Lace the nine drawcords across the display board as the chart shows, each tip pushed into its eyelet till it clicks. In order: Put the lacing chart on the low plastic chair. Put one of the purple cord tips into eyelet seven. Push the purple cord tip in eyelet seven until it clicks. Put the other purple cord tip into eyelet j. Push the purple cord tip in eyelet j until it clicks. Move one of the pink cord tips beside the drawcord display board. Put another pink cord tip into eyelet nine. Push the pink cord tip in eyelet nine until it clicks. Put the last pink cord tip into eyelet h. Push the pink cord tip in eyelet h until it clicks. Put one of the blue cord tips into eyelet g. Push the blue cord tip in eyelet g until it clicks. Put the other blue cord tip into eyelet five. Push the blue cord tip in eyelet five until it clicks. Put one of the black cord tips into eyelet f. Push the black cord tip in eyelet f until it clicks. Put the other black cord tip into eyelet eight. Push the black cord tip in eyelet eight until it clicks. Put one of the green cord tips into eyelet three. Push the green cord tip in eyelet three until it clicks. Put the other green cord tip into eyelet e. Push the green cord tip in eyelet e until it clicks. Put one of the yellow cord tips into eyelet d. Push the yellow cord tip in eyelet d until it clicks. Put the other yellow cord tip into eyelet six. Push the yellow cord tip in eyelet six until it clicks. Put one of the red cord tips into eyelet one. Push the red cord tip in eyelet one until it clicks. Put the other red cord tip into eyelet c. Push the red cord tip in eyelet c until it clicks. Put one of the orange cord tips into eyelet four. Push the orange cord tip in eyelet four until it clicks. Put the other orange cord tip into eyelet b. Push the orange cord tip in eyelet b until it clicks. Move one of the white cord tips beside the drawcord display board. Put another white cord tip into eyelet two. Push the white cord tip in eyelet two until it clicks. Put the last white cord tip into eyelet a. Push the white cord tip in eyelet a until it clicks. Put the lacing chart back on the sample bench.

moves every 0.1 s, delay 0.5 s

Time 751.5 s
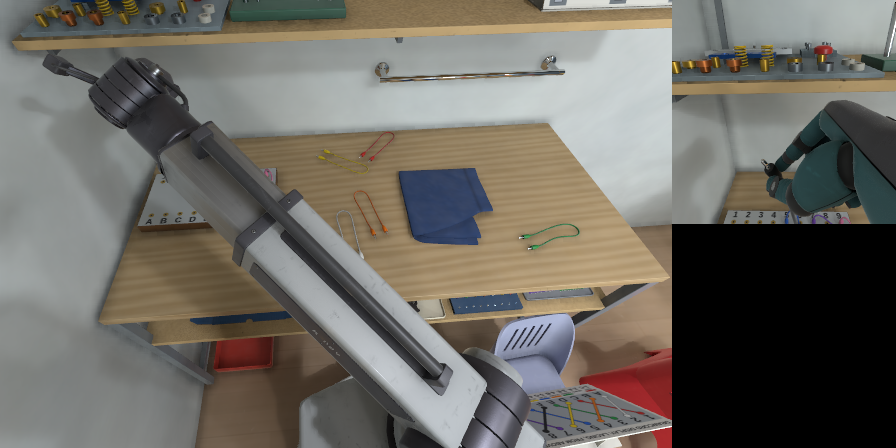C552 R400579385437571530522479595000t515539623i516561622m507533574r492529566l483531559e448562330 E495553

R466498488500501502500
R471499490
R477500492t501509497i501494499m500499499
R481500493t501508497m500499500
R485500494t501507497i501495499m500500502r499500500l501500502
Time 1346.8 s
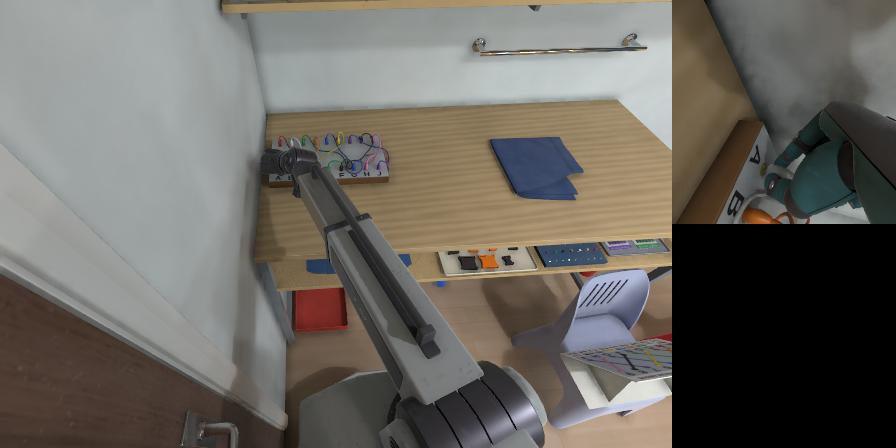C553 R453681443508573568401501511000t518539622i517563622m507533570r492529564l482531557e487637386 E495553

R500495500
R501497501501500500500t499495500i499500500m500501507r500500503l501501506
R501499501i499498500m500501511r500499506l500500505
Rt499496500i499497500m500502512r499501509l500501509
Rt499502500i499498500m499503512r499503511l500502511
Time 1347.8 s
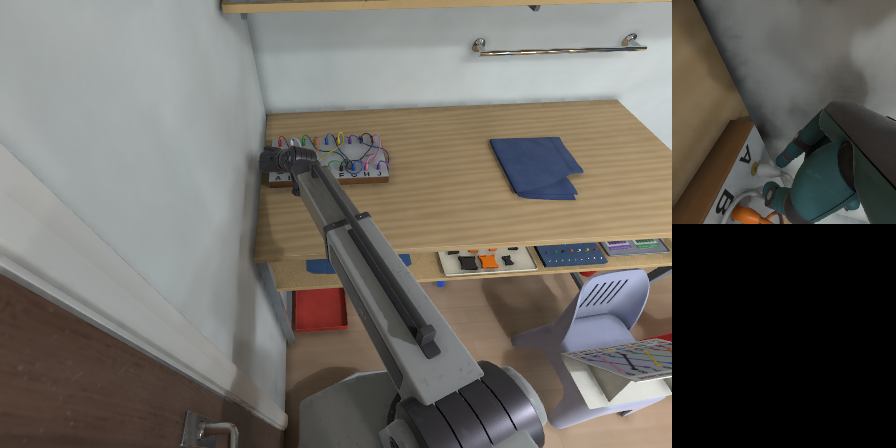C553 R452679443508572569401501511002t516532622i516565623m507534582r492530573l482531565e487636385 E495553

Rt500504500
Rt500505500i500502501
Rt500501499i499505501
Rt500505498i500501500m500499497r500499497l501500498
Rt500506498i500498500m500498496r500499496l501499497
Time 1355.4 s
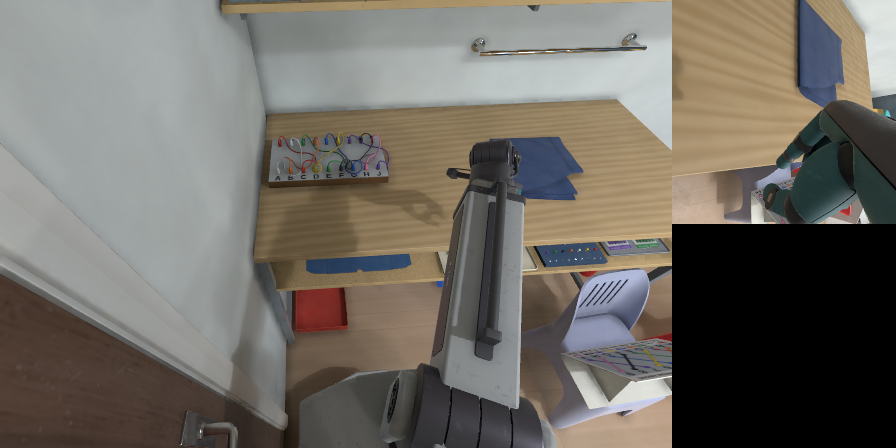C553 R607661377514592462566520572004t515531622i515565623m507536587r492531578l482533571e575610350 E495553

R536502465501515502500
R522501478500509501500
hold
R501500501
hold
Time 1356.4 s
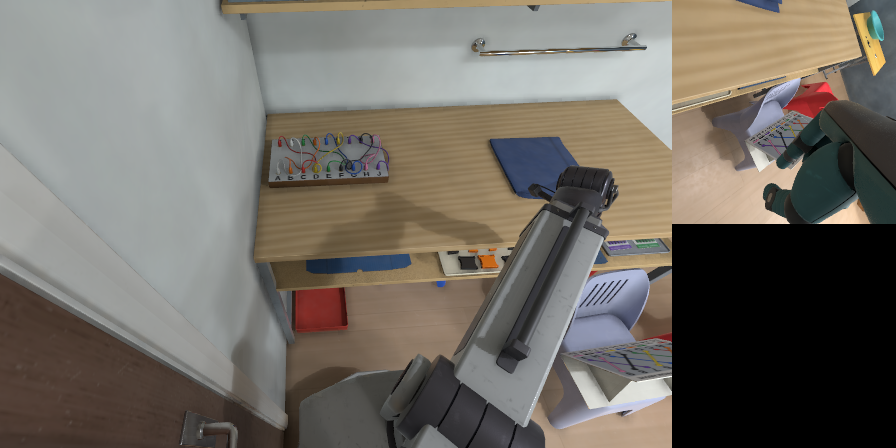C553 R634660349493593464588523542004t515531622i515565623m507536587r492531578l482533571e598608333 E495553

R536503465502518502500
R538503468502517502500
R539504469502517501500
R538504469502518501500
R536504469502518501500
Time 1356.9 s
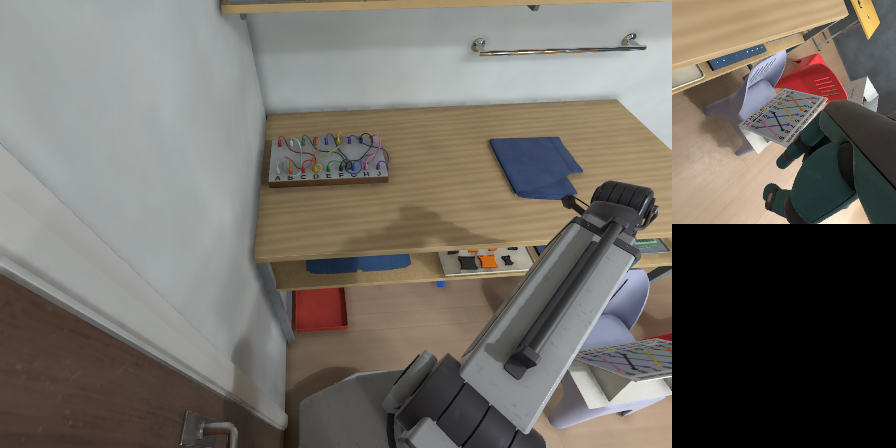C553 R647661333481594470595525520004t515531622i515565623m507536587r492531578l482533571e612608323 E495553

R535505468502517500500
R534506468502517500500
R532506469503518500500
R531506469503518500500
R529507469502517500500
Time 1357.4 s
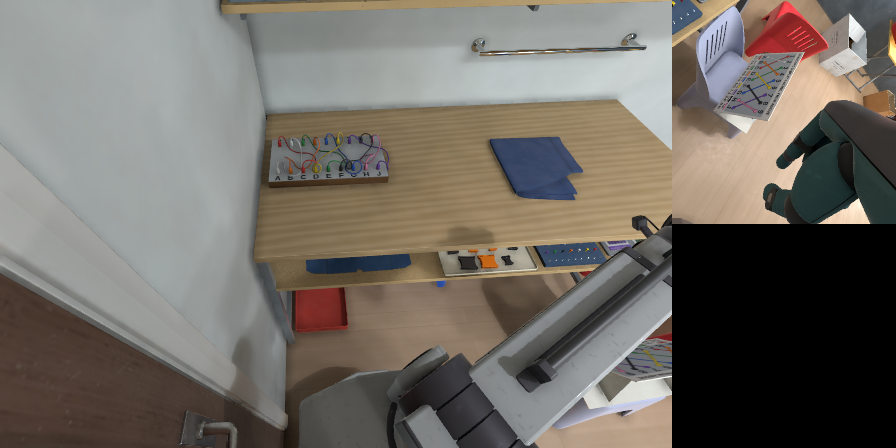C553 R667664315470594484595529489004t515531622i515565623m507536587r492531578l482533571e633609311 E495553

R528508469502517500500
R526508468503518499500
R524509468503518499500
R522509468502517499500
R521510469502517499500
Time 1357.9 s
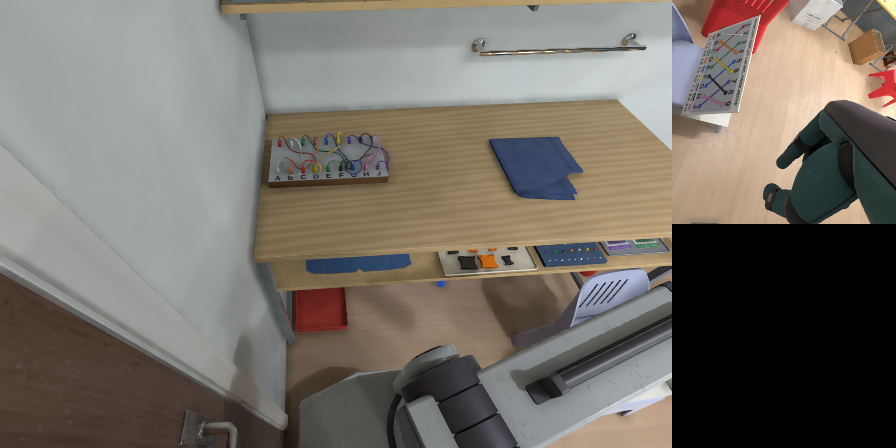C553 R684667298466594500586532460004t515531622i515565623m507536587r492531578l482533571e652611298 E495553

R520511469502517498500
R517512469502517498500
R514512468503518499500
R512513468503518498500
R511513469502517498500
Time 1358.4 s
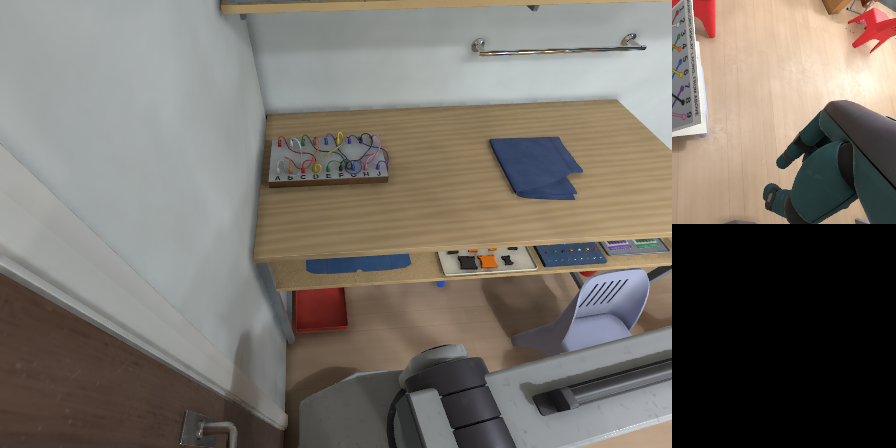C553 R697673280469594517568534436004t515531622i515565623m507536587r492531578l482533571e666615283 E495553

R509512473501515498500
R507511477501513498500
R505508481501510499500
R504506486501508499500
R502503493
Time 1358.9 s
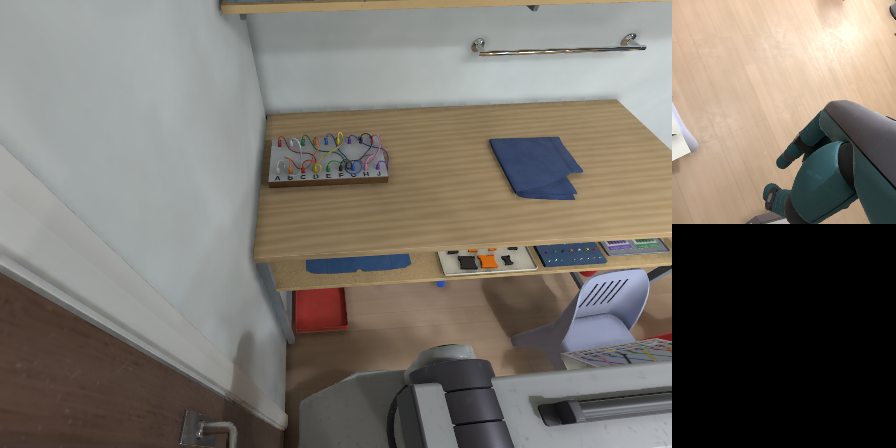C553 R706680263480593531545537418004t515531622i515565623m507536587r492531578l482533571e675622267 E495553

hold
R499499501499500500500
hold
hold
Rt500496501i500506500m499502504r499500501
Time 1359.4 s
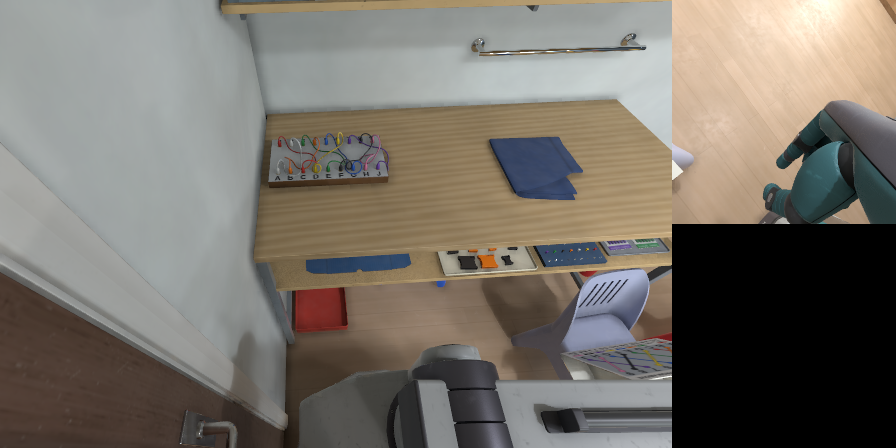C553 R709685254488592536530538413004t515531622i515565623m507536587r492531578l482533571e678625259 E495553

Rt500484503i501519501m498512519r499504515l500501505
R499499501t500471502i503530498m497539534r497523535l497510522
Rt500468500i505531496m498560531r496554542l492538534
Rt500473498i505522496m498551519r496566528l489559525
Rm501532504r499553509l492555509
Rt500492498m501516499r500525498l498536495
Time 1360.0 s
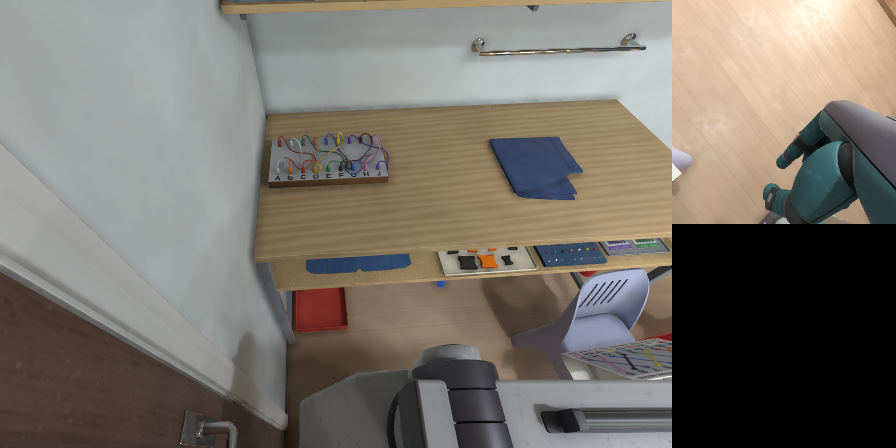C553 R709685253488593535530538412008t515529622i515567623m506537589r491531579l482533571e678625259 E495553

Rr501511497l501516494
hold
Rl501503498 B503495500
Rl500501499 B508486500
B513477500
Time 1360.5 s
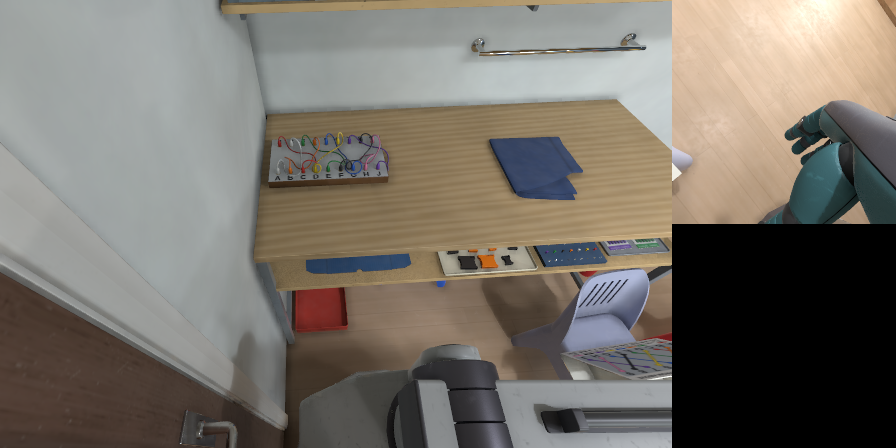C553 R709685253488593535530538412093t515492623i521603619m503599624r487599622l471591603e678625259 E495553

B518468500
Rl500499501 B522460500
B525453500
B528448500
Rl500501499 B531445500
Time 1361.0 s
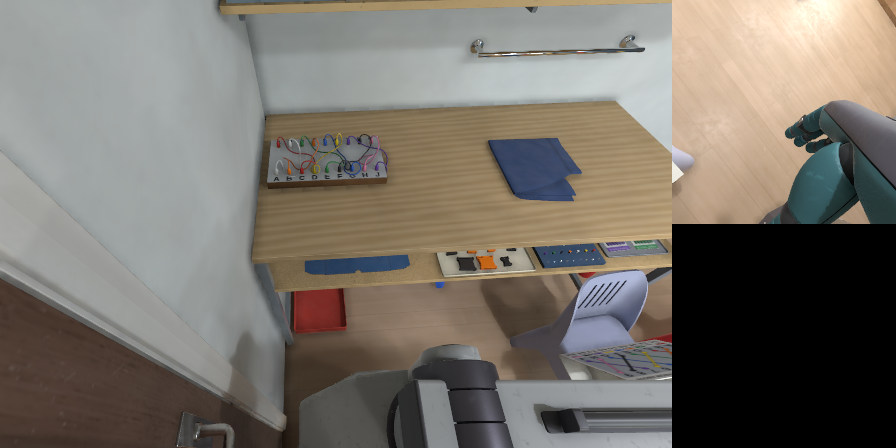C552 R715685262487593535533538413093t515490622i521603619m504605623r488606620l472601598e685626268 E495553

B532443500
B532442501
B531444501
B529448500
B526453500
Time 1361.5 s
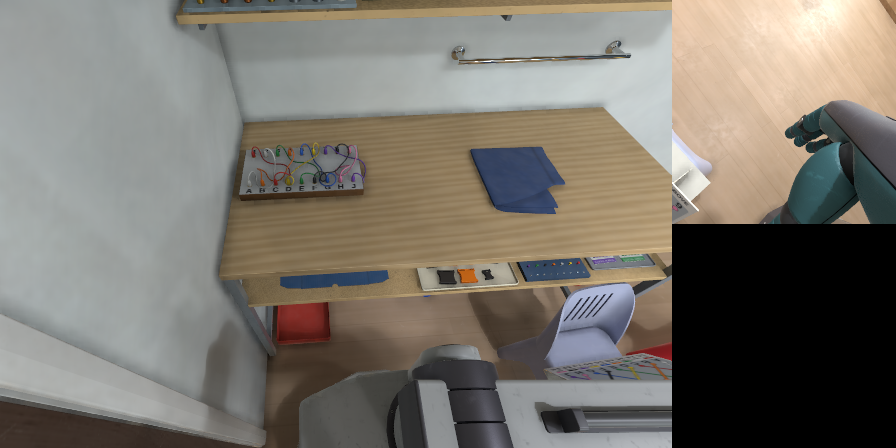C553 R718689257487593535531538413093t515490622i521603619m504605623r488606619l472600599e690629265 E495553

B522460500
B518468500
B513476500
B508485500
hold
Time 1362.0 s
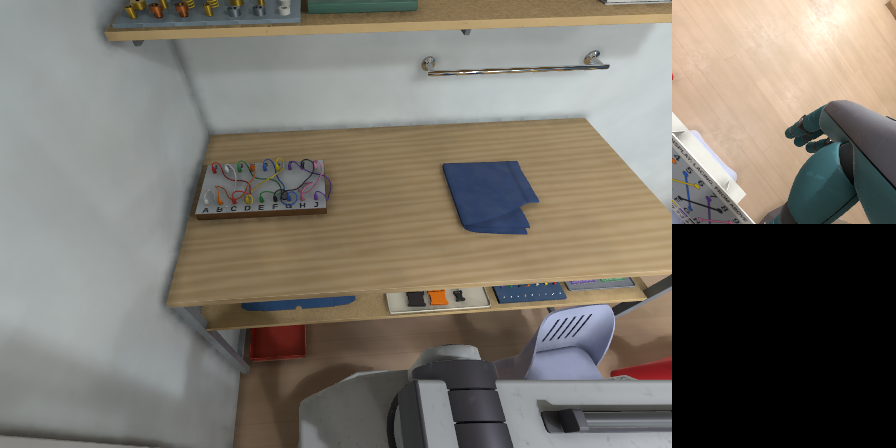C553 R712688263487593535532538413093t515490622i521603619m504605623r488606619l472602598e683628270 E495553

hold
R498507500t500502500i500499500m500499500r500499500l500499500
R500519501501500500500t500505500i500496501m500495500r500495500l500497502
R500527500t500509500i500493502m500492500r500492500l500495503
R499533499502500500500t500510500i500491502m500490500r500490500l500493504
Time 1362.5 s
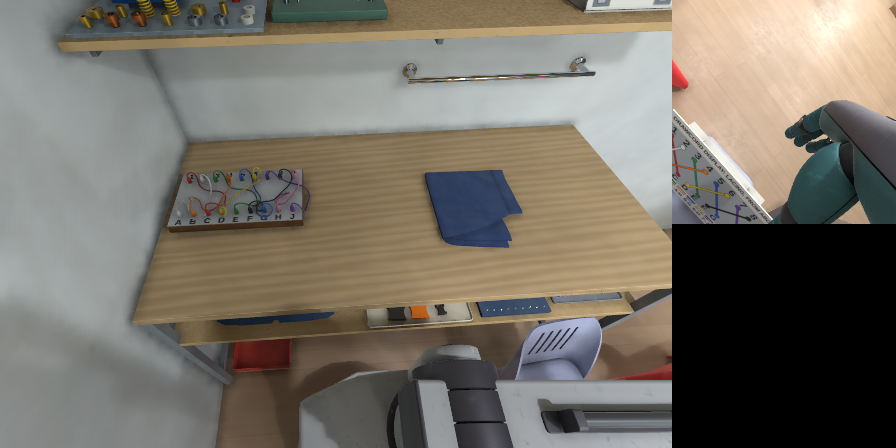C553 R717688258487593535532538413093t515490622i521603619m504605623r488606619l472602598e686628262 E495553

R498540499502501501500t500511500i500493502m500489500r500490500l500493503
R498545498502501501500t500511500i500494501m500489500r500489500l500493503
R498547498503500500500t500511500i500494501m500488500r500490500l501492503
R498547498503500500500i500491501m500495500r500491500
R498547498t499500500i500492501m500495500r500497500l501494502
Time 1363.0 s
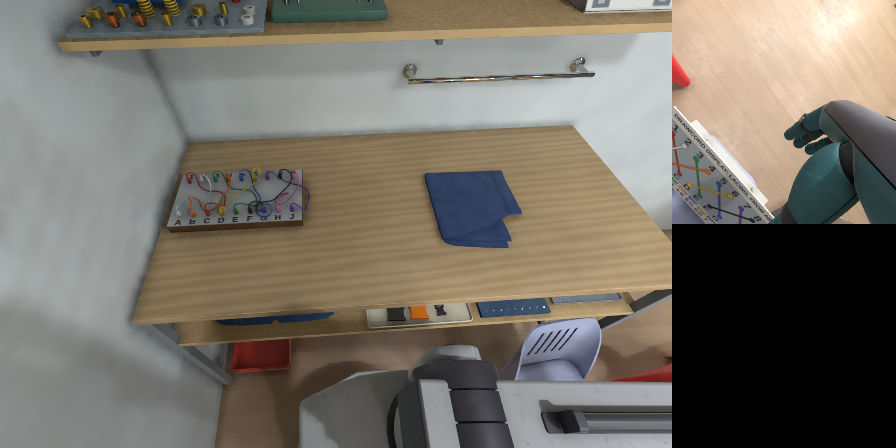C553 R717697257487592537532539414087t515497622i521598621m504599623r488600620l472598600e686638261 E495553

R498547499502501500500t500498500r500497500l500498501
R498546499t500499500l500498501
R499543499501500500500t500502500
R499536499501500500500t500501500
R499528499t500507500i500496500m500497500
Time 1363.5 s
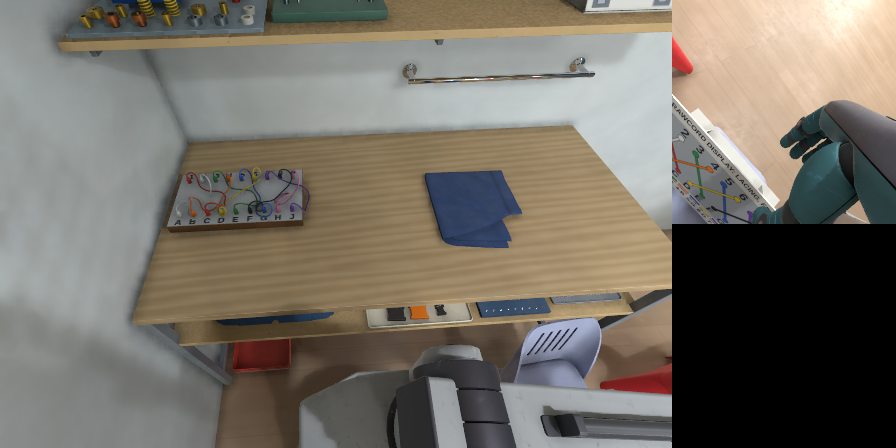C553 R716723256485590542531544416059t515511622i521587623m504585623r488585620l472587605e687660258 E495553

R499520500t500501500i500499500m499500500
R499513501t500505500i500498500m500499500
R499506501t500499500i500502500m500501500
Rt500499500
hold
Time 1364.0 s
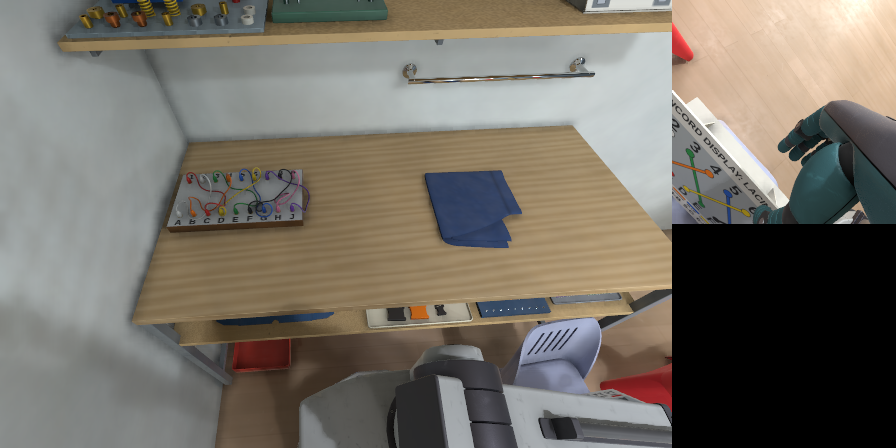C553 R716746256485588544530547417057t515511622i521583623m504583623r488583620l473585606e688680256 E495553

hold
hold
hold
hold
R499498500
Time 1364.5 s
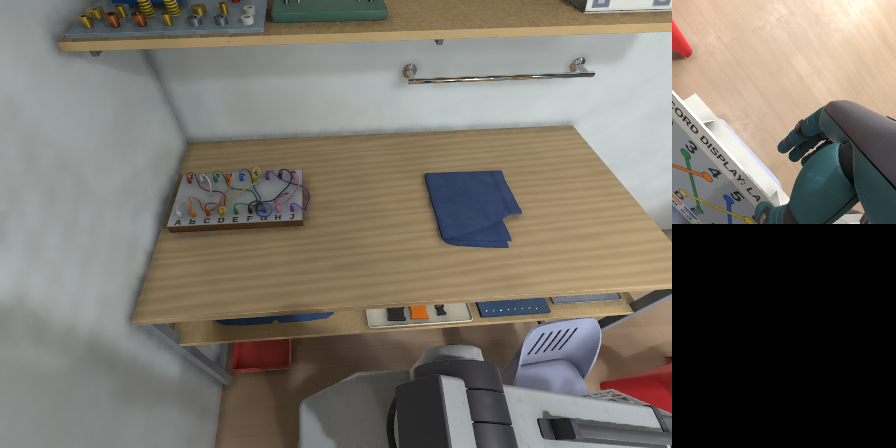C553 R716751256485588544530547417054t515513622i521582623m504582623r488583620l473584606e688683256 E495553

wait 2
R500499501
R500500501t500502500i500499500m500498500r500499500l500499500
R499504503t500505500i500496500m500495500r500495500l500495501
R498509506t500509500i500493500m500491500r500492500l500492502
R498515508t500511500i500490500m500489500r500489500l500493502
R498518510t500508500i500489500m500495500r500494500l500493501
R497519511i500495500m500495500r500494499l500495501
R497519510t500503500i500496500m500497500r500496500l500496500
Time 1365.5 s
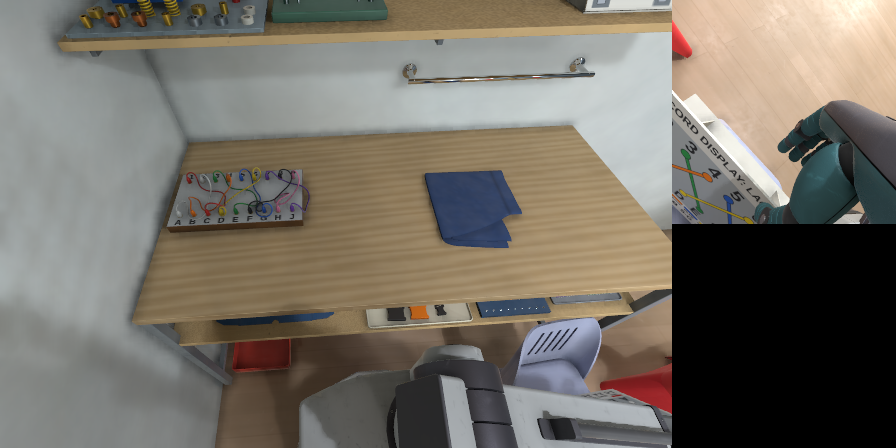C553 R715752256485588544530547417049t515515622i521580623m504579623r488580620l472582606e688683256 E495553

R498519510t500503500i500498500l500496500
R497519510t501507498i500494499m500498499
R497519510501500500500t500501500i500499500m500499500l500499500
R498518510
R498514507
